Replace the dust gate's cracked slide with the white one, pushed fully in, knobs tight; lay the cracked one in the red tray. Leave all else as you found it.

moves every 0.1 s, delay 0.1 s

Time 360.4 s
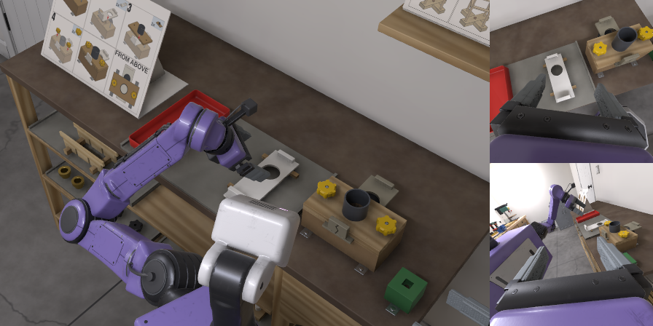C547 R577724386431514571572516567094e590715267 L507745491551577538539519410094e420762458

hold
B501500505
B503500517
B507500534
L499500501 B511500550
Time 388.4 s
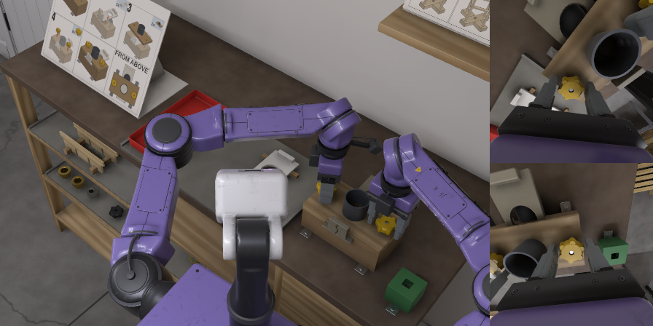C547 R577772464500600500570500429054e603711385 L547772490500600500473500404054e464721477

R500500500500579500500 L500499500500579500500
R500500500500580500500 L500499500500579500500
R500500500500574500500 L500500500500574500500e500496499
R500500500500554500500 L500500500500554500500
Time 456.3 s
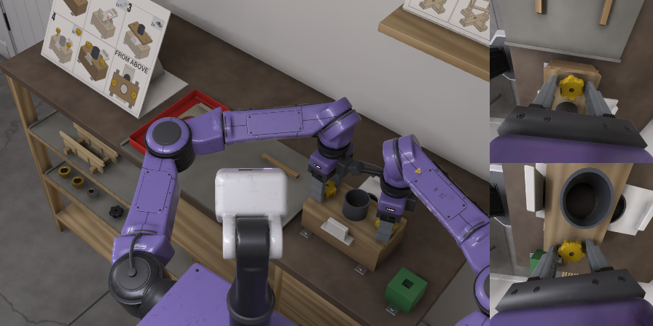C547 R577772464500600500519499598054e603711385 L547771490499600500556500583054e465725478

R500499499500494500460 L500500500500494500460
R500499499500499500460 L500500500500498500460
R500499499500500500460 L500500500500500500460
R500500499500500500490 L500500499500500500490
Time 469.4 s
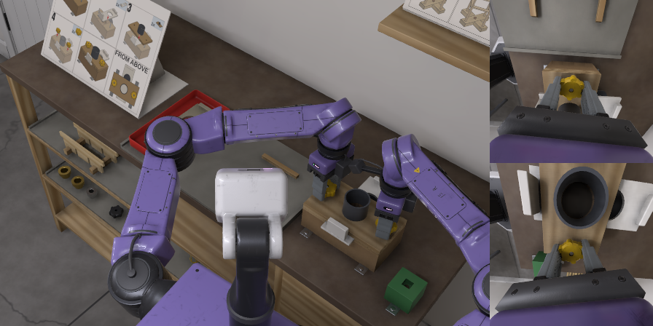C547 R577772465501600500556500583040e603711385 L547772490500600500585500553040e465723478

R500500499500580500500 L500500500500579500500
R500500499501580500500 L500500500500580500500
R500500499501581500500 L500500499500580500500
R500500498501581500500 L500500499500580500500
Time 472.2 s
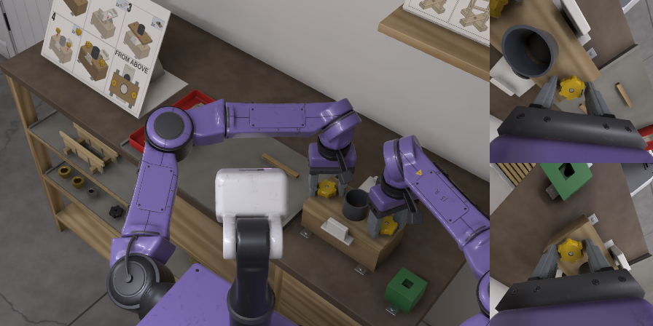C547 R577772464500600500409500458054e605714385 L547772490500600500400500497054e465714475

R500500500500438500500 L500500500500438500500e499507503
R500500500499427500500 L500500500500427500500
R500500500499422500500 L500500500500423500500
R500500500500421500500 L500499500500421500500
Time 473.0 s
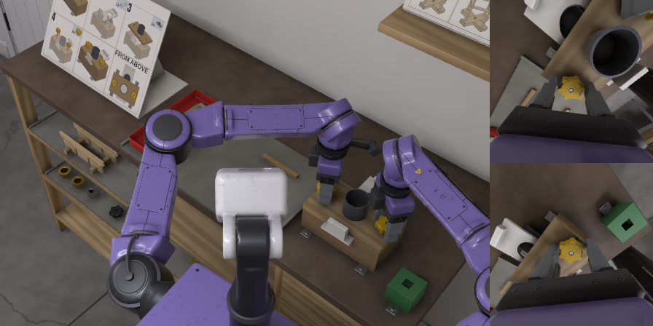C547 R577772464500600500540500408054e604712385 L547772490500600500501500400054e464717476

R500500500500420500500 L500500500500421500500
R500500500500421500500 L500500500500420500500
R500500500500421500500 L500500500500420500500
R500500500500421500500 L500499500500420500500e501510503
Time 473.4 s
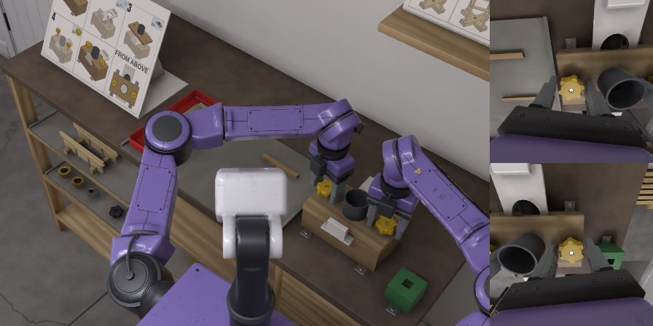C547 R577772464500600500591500459054e603712385 L547772490500600500567500426054e464719477

R500500500500420500500 L500499500500421500500
R500500500500420500500 L499500500500421500500
R500500500500420500500 L500500500500421501500
R500500500500420500500 L500500500500420501500
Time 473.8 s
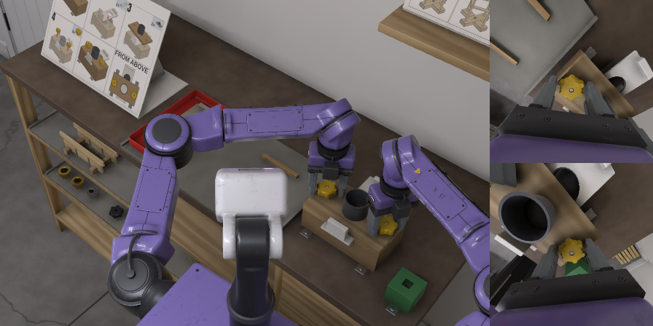C547 R577772464500600500592500540054e603711385 L547772490500600500600500500054e464721477

R500500500500421500500 L500500500500420501500
R500500500500422500500 L500500500500422500500
R500500500499439500500 L500501500501439500500
L500500500500462500500
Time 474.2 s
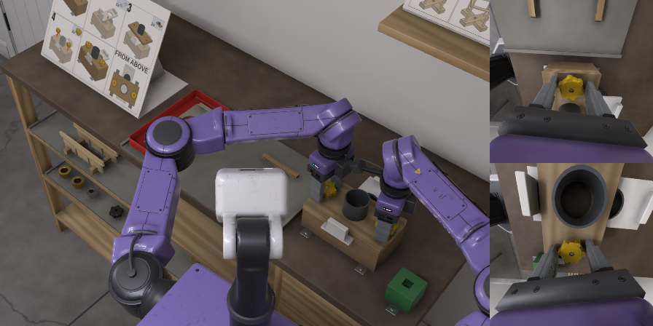C547 R577772464500600500532499595054e603711385 L547772490500600500567500574054e465724478

R500499500500483500500
R500499499500494500460 L500500499500494500460
R500499499500498500460 L500500499500499500460
R500500499500500500460 L500500499500500500460
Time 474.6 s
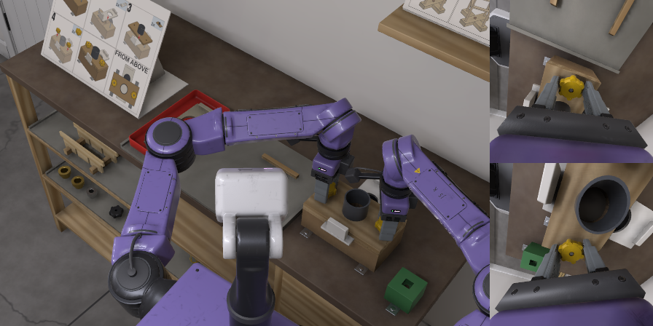C547 R577772464500600500509500600040e603711385 L547772490500600500548500588040e465725478

R500500499500500500490 L500500500500500500490
R500500499500502500490 L500500500500502500490
R500500499500519500490 L500500500500519500490
R500500499500541500500 L500500500500541500500
R500500499500561500500 L500500500500561500500
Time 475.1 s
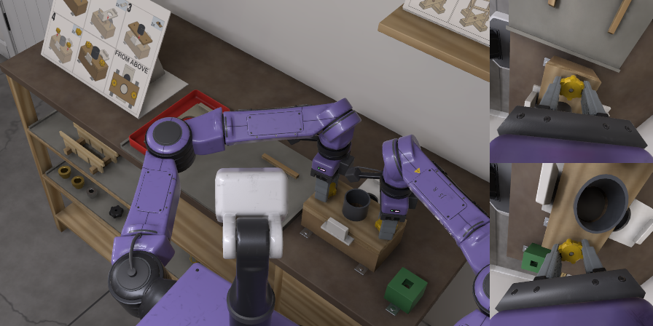C547 R577772464500600500517500599040e603711385 L547772490499600500555500584040e465725478

R500500499500572500500 L500500500500572500500
R500500499500577500500 L500500500500576500500
R500500499500579500500 L500500500500577500500
R500500499500579500500 L500500500500578500500
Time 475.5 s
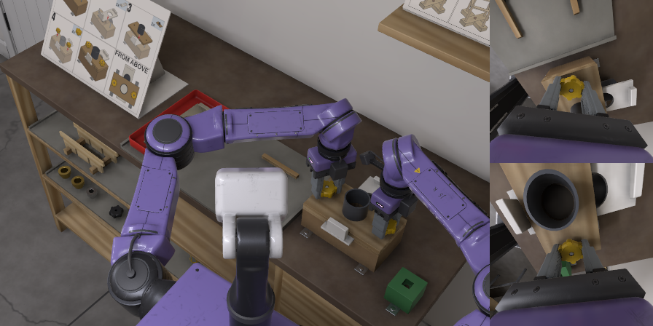C547 R577772465500600500578500563040e603711385 L547772490499600500597500526040e465722478

R500500499500579500500 L500500500500578500500
R500500499500579500500 L500500500500578500500e499496499
R499500499500579500500 L500500499499578500500
R499500499500579500500 L500500499499578500500
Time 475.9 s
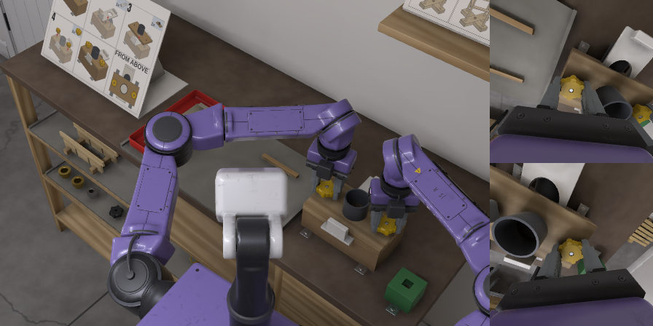C547 R577772465500600500597500476040e603712385 L547772490500600501579501438040e464720477

R499500499500579500500 L500500499499578500500
R499500499500579500500 L500500499499578500500
R499500499500579500500 L500500499499578500500
R499500499500579500500 L500500499499578500500
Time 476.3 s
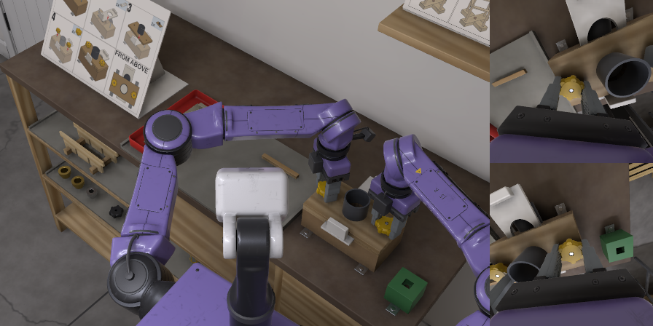C547 R577772465500600500557500418040e604713385 L547772490500600501519501402040e464718476

R499500499500579500500 L500500499499578500500
R499500499500579500500e500499499 L500500500499578500500
R499500499500579500500 L500500500499578500500
R499500499500572500500 L500500500499571501500
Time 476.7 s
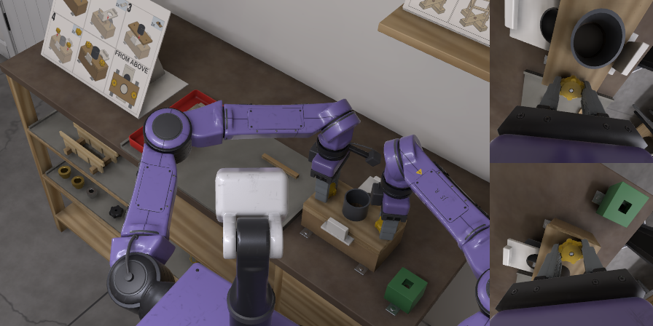C547 R577772464500600500478500402040e604713385 L547772490501600500441501419040e464716476

R499500499500562500500 L500500500499561501500
R499500500500550500500 L500500500500549501500
R499500500500539500500 L500500500500539501500
R499500500500527500500 L499500500500527501500
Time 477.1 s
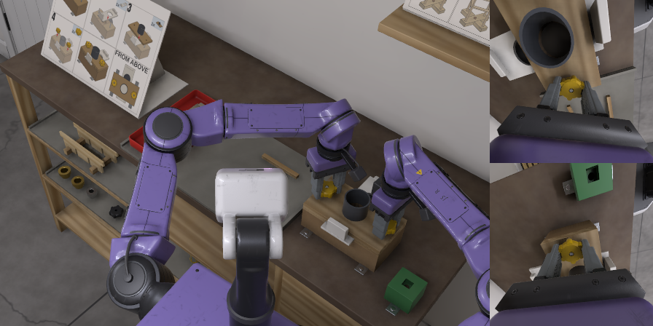C547 R577772464500600500425500434040e604713385 L547772490501600500405501470040e464715475

hold
hold
hold
hold
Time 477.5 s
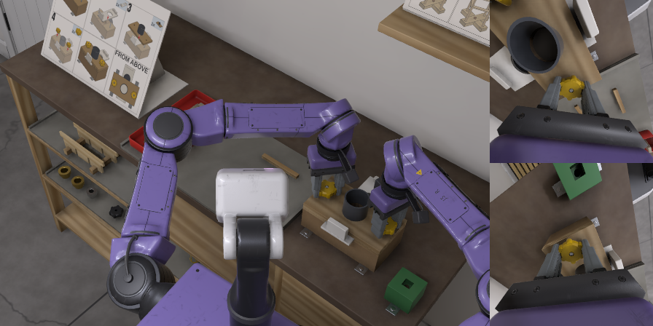C547 R577772464500600500415500447040e604713385 L547772490500600500401500485040e464715475

hold
R499500500500503500516 L500500500500503500516
hold
hold
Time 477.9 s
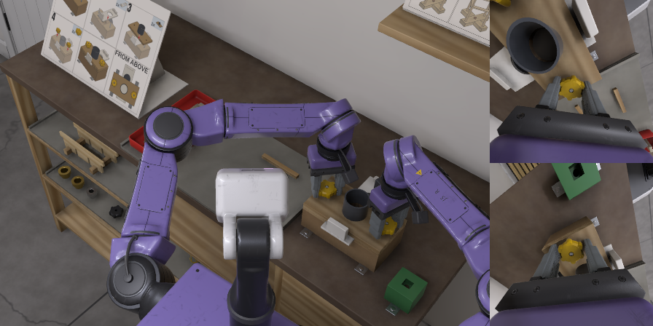C547 R577772464500600500415500448056e604713385 L547772490500600500401500486055e464715475

hold
R500496500 L500495500
R500485500 L500484500
R500472497501498499500 L499473494501496499500
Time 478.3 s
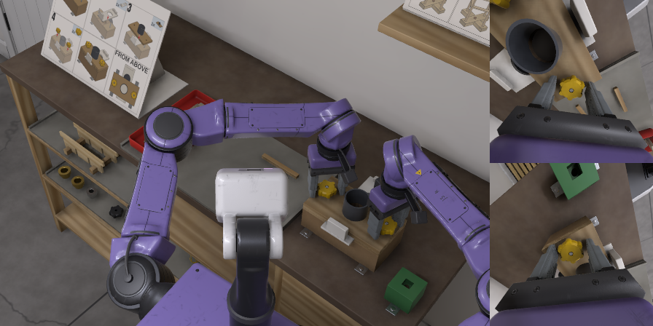C547 R577772464500600500414500449056e604713385 L547772490500600500401500488056e465714475

R501459491503492499500 L497469482505487495500
R502455481506483498500 L495472467509477491500
R503460471509473496500 L492481454512468486500e467497500
R504467463511465494538 L492490445512463483460
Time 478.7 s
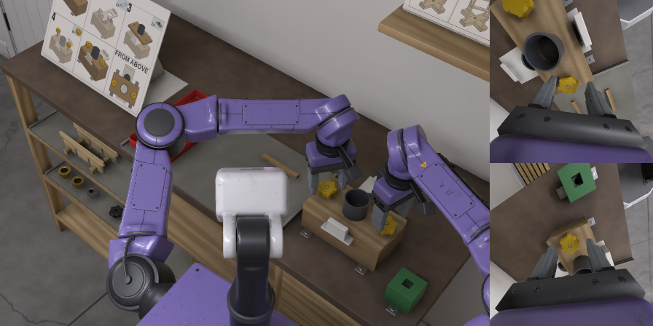C547 R577761462501600504419503441056e604709382 L546764485505600505404506474056e461711474

R505474459512460492500 L491496441511461479460
R505477457512458490500 L493504443509462478465
R505478456512458488500 L497518449507467479500
R505478455511458487500 L502530460505474483500
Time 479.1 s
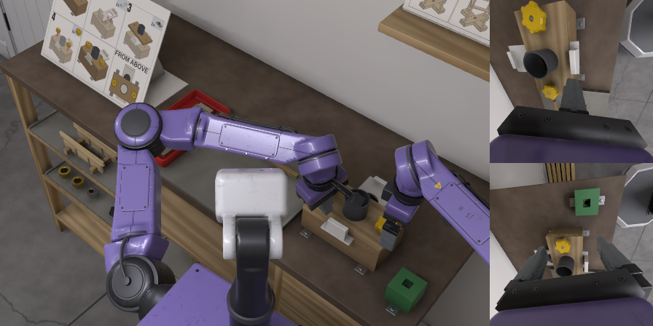C547 R579752450505598518450518415094e612704367 L544762467520595523424530442000e452711474

R505478455511459485500 L508536476503484489500
R505479458510461485500 L512533490501491494500
R504481462509465485500 L512522501
R503484468507471486500 L510511506
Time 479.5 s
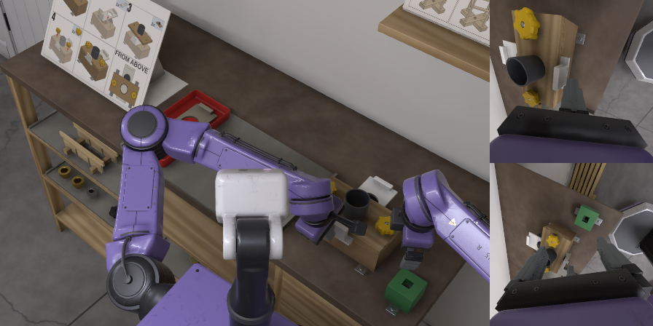C547 R580746436508594533492534406094e618703349 L546772460526592531440540431000e454714475

R502488476505479489500 L508504508
R501492484503486492500 L507501508
L507501508
L506500508
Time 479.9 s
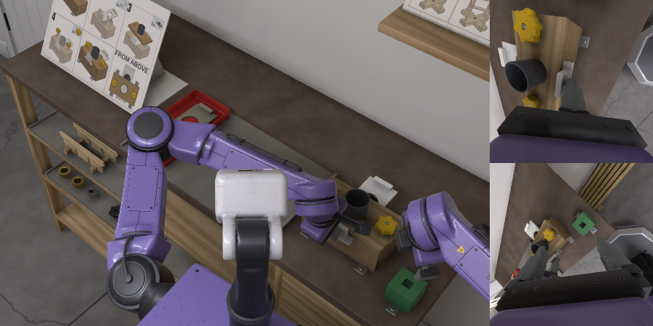C547 R581742429511591541518539410094e621705338 L549774462526591530441540430000e457715476

hold
L502500503
hold
hold
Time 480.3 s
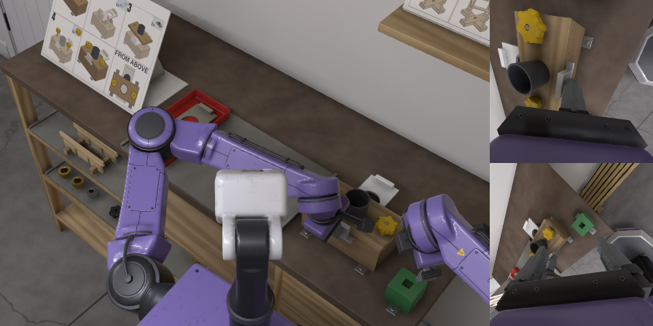C547 R581742428511591541520538410094e621705337 L550774463526592530441540430000e457715476

hold
hold
hold
R501501501
R501501502
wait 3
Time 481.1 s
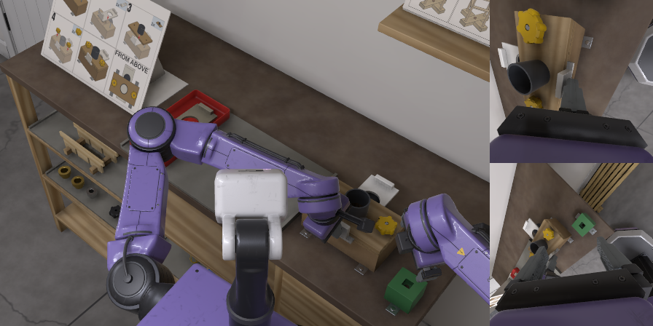C547 R581742428511591541520538410094e621705337 L550774463526592530441540430000e457715476

L494496494
L487490486
L482474481
L479459483500499500500
L474451497499494498500
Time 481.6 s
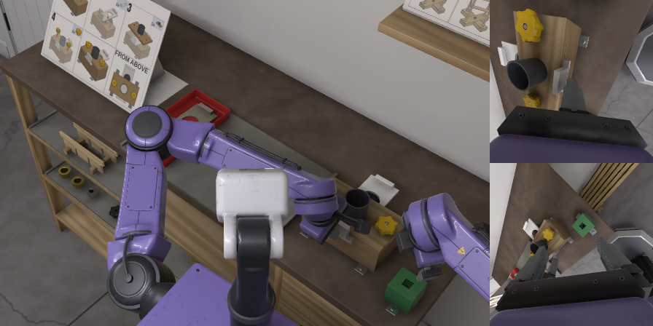C547 R581742429511591541520538410094e621705337 L547772460527592530441540430000e455714475

L468452513498488497500e462492493
L461459529496481495500
L455466540495478494540
L452471545495475493540
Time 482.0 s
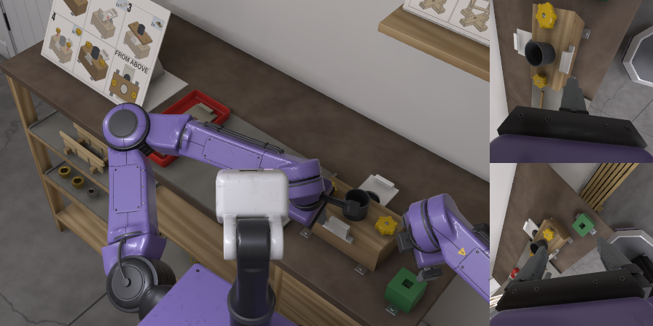C547 R581742429511591541520538410094e621705337 L537756463526591532451541423003e441711472

L451473547495475493540
L451474548495474493540
L453475547496475493535
L457478543496477494500
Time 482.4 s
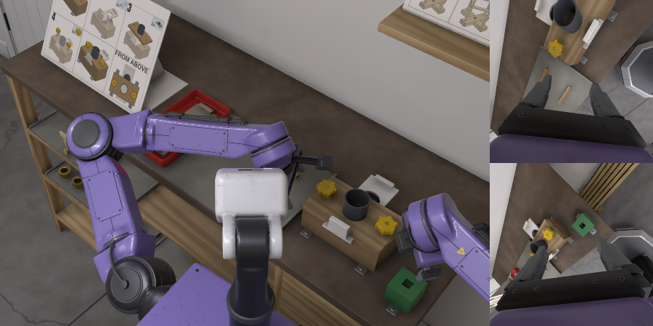C547 R581742429511591541520538410094e621705337 L524749475525591533473539412080e429714470

L463481537497480494500
L472486527498485496500
L481490519499490497500
L489495511
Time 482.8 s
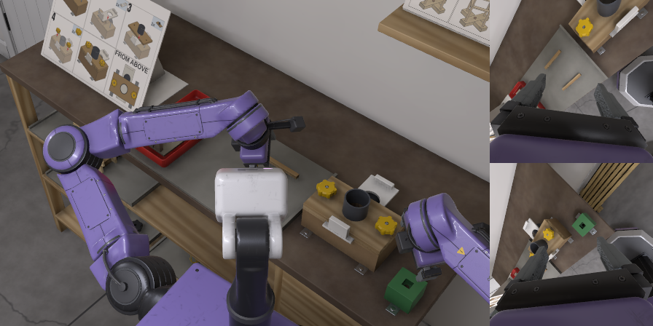C547 R581742429511591541520538410094e621705337 L512743487524591535496537407094e419718466

hold
hold
L499500501500499500500
hold
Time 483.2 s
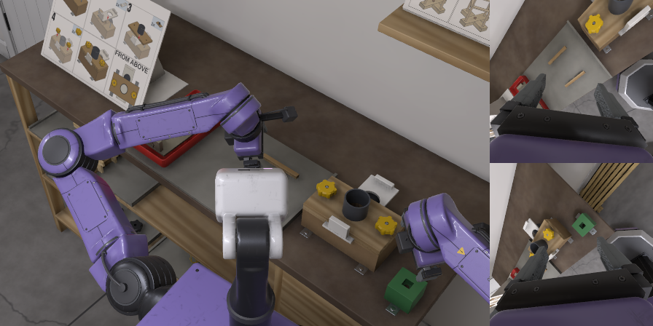C547 R581742429511591541520538410094e621705337 L510742490524590536500537407094e417719465

L500499500
hold
hold
hold
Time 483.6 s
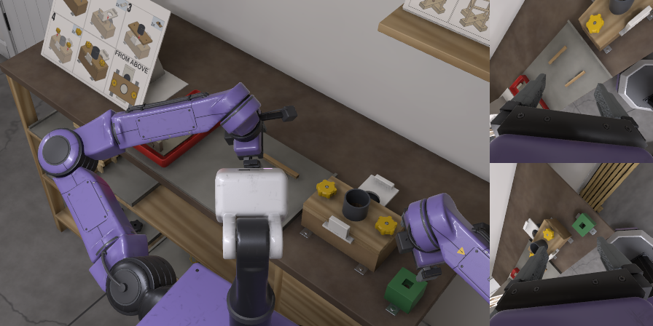C547 R581742429511591541520538410094e621705337 L510742490523590536501537407094e417719465

hold
hold
hold
hold
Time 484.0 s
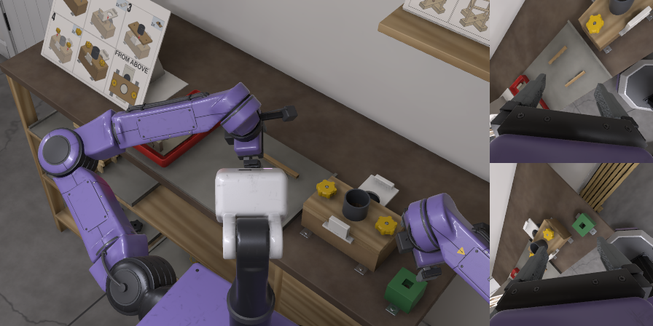C547 R581742429511591541520538410094e621705337 L510741490523590536501537407094e418719465

hold
hold
hold
hold
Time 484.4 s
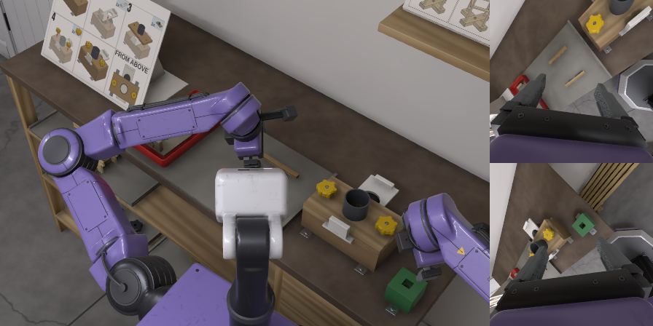C547 R581742429511591541520538410094e621705337 L510741490523590536501537407094e418719465

done
